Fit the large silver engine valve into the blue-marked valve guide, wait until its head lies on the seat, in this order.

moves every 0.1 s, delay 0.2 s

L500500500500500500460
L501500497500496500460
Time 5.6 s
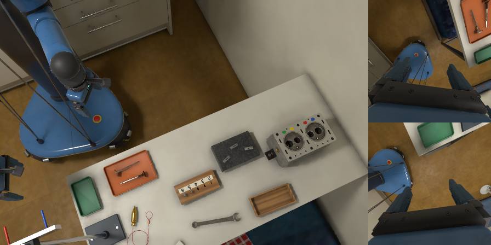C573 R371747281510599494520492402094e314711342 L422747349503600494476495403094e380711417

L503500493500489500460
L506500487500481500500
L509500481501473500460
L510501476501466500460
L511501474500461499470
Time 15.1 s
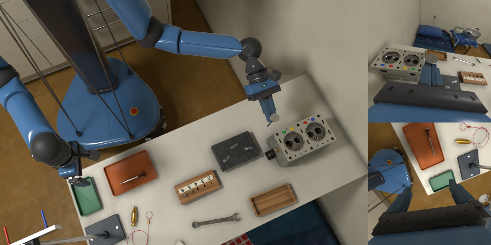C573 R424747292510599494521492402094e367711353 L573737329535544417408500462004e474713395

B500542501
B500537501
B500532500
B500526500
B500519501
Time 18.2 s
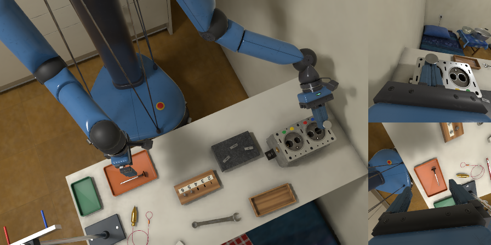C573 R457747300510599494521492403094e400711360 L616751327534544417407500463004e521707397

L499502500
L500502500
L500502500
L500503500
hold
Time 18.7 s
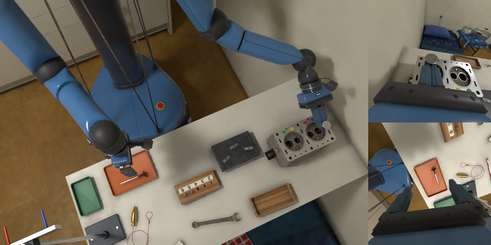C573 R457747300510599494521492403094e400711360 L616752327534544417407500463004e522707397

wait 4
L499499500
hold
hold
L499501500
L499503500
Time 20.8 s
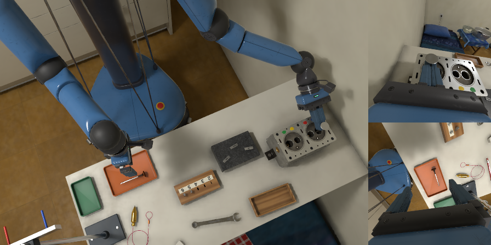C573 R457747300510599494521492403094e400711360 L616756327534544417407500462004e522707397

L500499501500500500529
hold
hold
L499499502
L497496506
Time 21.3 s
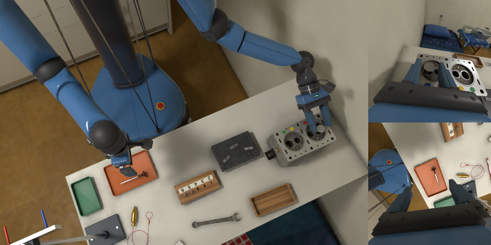C573 R457747300510599494521492403094e400711360 L616755328534544417407500462044e522707397

L495492512501500501500
L493487517503500501500
L492484519506500502500
L492481519510500504500
L493480518510500505500
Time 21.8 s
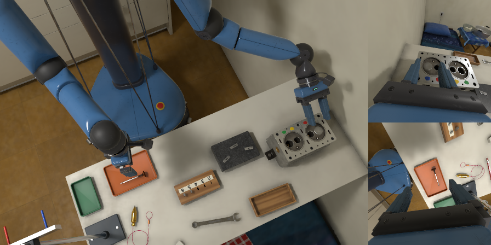C573 R457747300510599494521492403094e400711360 L613751333533547418407500462045e518709400

L494481516508500504500
L496484511506500502500
L498488506
L498493503
hold
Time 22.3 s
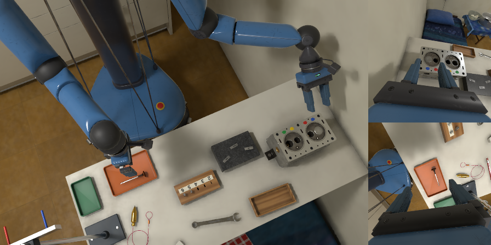C573 R457747300510599494521492403094e400711360 L610742342530561427407500462045e514711402

hold
hold
hold
hold
hold
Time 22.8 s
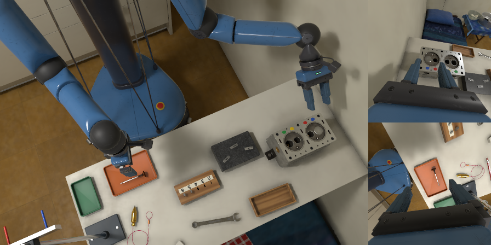C573 R457747300510599494521492403094e400711360 L610741342530561427407500462045e514711402

hold
hold
hold
hold
hold
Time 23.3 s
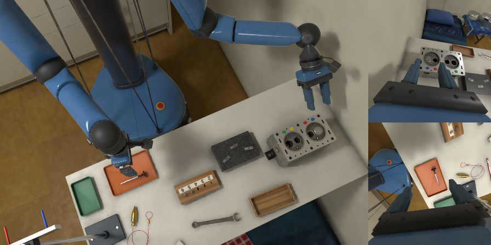C573 R457747300510599494521492403094e400711360 L610741342530561426407500462045e514711402

hold
hold
hold
hold
hold
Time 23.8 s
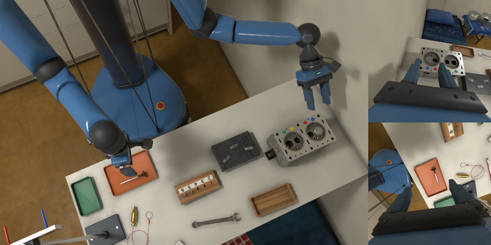C573 R457747300510599494521492403094e400711360 L610741342530561426407500462045e514711402

done
